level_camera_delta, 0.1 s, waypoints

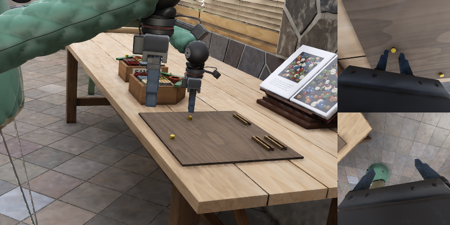R -12 234 868, 0 100 0, -1 0 -100, 110. L 127 474 1584, 0 100 0, -2 0 -100, 30. Camera 1310, 3 30 95, 100 -9 0

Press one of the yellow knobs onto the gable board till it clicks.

R500500500500500500500 L500507502
